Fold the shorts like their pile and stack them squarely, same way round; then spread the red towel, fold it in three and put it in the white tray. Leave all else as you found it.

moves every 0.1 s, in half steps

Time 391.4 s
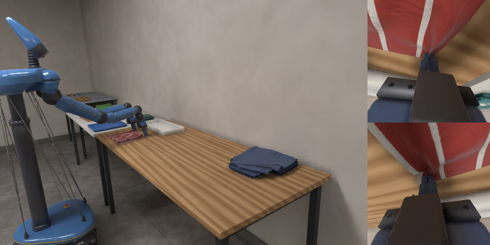C515 R414664772523597510456501590001e343607710 L382664813517598513433502574002e298609775

R497480501502498497500 L498478499502500497500
R497468498503498495500 L495470497502500497500
R493466496504500493500 L492466493505500496500
R490464494505500491500 L491464492507500492500
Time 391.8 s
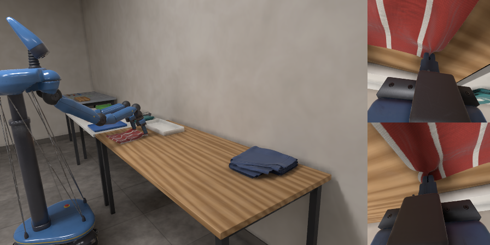C515 R413659772525596512456500590001e341611708 L382659813520597515433502574002e296612774

R488466493506498490500 L487466490508498491500
R485468489507496488500 L484468488509498489500
R481470485508496486500 L479468484510500487500
R479472484506496485500 L476470482510500487500
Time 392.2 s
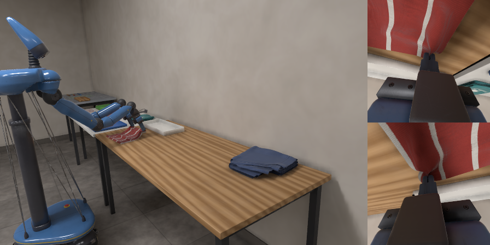C515 R410652770533593518454500589001e335620704 L379652810527594521432503574002e290621770

R478474483506496485500 L474474481510498487500
R476478482508496486500 L476480482510498487500
R478484483507498488500 L478484483510500487500
R480488486508498486500 L478488485510500487500
